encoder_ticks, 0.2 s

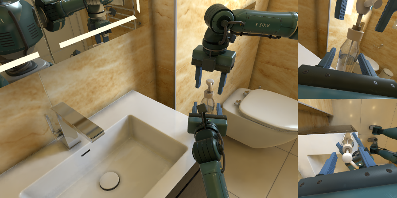R joints 108 36 -92 84 -77 99 128, 514 -187 181, 2 2 -100, -98 -18 -2, 60. L joints 28 -10 -37 89 -138 36 -28, 519 -196 94, 50 -86 -8, -87 -50 1, 63. Torso joints 377. Camera 242 359 583, 56 -57 -60, -74 -66 -6
3274,2463,1005,2999,1174,3174,3503,60,2366,1937,1628,3065,482,2457,1733,63,377

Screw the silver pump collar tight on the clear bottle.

3304,2531,1055,3057,1184,3138,3509,60,2366,1937,1628,3064,481,2457,1733,85,377
